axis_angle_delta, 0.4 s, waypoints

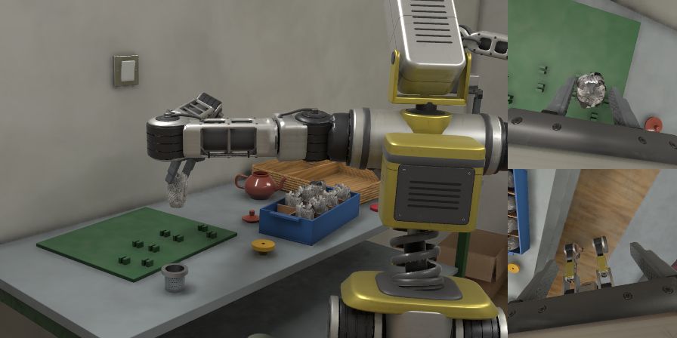R 384 -125 339, 0 0 -100, 0 -100 0, 110. L 321 559 170, 20 38 -90, 88 -47 0, 52. Base. Camera -1279 243 619, 96 7 -25, 8 -100 4

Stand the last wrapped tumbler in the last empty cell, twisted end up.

right position: 0.0 0.0 0.0
left position: 4.9 -14.2 1.6; rotation: -0.11 0.06 -0.99 5.4; gripper: 4.6
base: 0.0 0.0 0.0
